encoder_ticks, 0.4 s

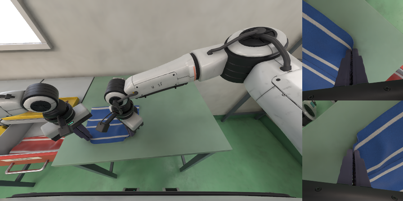R joints 100 -5 -109 92 -80 70 -46, 351 91 864, 0 0 -100, 64 77 0, 3. L joints 93 72 -104 131 83 -81 -70, 332 286 864, 0 0 -100, -77 64 0, 2. Torso joints 347. Base. Head 0 48. Camera 148 0 1314, 67 0 -74, 0 -100 0
3191,1986,810,3099,1138,2845,1523,3,3102,2868,866,3541,2990,1126,1253,2,347,0,0,2048,2047,2595

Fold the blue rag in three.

3221,2039,816,3184,1091,2787,1671,0,3109,2945,891,3567,3000,1174,1299,4,347,0,0,2048,2047,2595
